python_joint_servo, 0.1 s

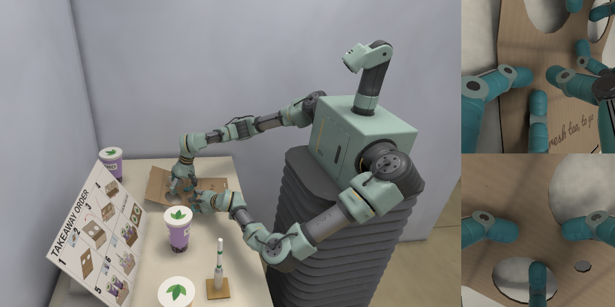R joints 45 41 -47 89 82 -107 73, 562 -322 824, 22 -4 -97, 97 -12 22, 44, tips 0 -27 133, 27 15 134, -27 15 134. L joints 48 3 -82 83 34 -43 -139, 502 -227 823, 43 -71 -56, 28 -49 83, 17, tips 0 17 147, 12 -7 145, -15 -9 147. Torso joints 402. Base. Camera 631 763 1677, -22 -82 -52, -97 22 5
right.servo_j([0.784, 0.718, -0.816, 1.550, 1.438, -1.860, 1.282])
right.gripper.move(0.044)
right.move_thumb(0.000, -0.027, 0.133)
right.move_index(0.027, 0.015, 0.134)
right.move_middle(-0.027, 0.015, 0.134)
left.servo_j([0.830, 0.054, -1.426, 1.444, 0.591, -0.757, -2.428])
left.gripper.move(0.017)
left.move_thumb(0.000, 0.017, 0.147)
left.move_index(0.012, -0.007, 0.145)
left.move_middle(-0.015, -0.009, 0.147)
torso.move(0.402)
base.move(0.000, 0.000, 0.000)

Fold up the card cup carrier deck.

right.servo_j([0.690, 0.786, -0.791, 1.755, 1.283, -1.766, 1.350])
right.gripper.move(0.028)
right.move_thumb(0.000, -0.028, 0.133)
right.move_index(0.004, 0.013, 0.121)
right.move_middle(0.000, 0.006, 0.115)
left.servo_j([0.821, 0.047, -1.435, 1.414, 0.588, -0.741, -2.436])
left.gripper.move(0.042)
left.move_index(0.022, -0.023, 0.150)
left.move_middle(-0.030, -0.024, 0.152)
